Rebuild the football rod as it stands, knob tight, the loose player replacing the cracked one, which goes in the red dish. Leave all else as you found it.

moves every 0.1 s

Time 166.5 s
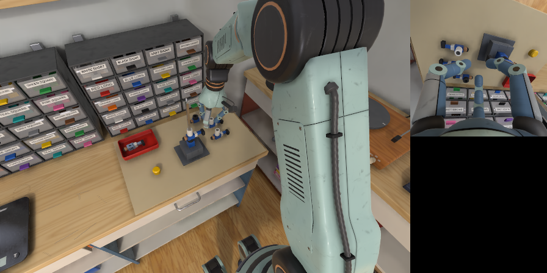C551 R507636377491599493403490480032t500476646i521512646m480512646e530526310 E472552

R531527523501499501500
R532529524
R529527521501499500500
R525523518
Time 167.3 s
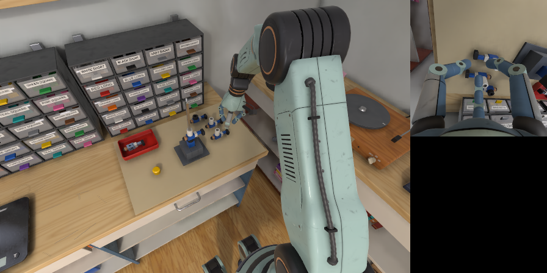C551 R526653390489599494403488477032t500476646i521512646m480512646e537538324 E472552

hold
hold
hold
R500504500
R500509500
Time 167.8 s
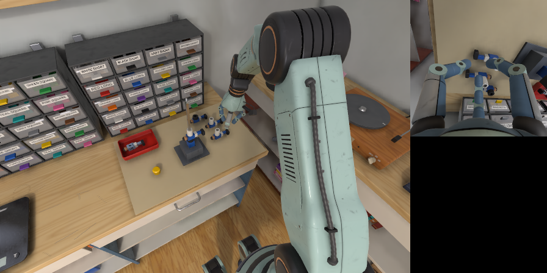C551 R526653390489599494403488477032t500476646i521512646m480512646e537538324 E472552

R500517500
R500523500
R500523500
R500521500
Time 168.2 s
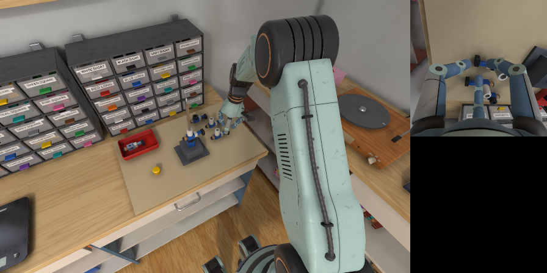C551 R526662390489599494403488477032t500476646i521512646m480512646e537542328 E472552

R500516499
R500510500
R500505500
hold
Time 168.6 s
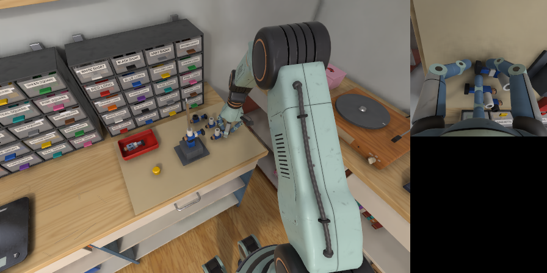C551 R526667390489599494403488477032t500476646i521512646m480512646e536545330 E472552

hold
hold
Rt500503500i497498500m504497500
hold
Rt500503501i497498501
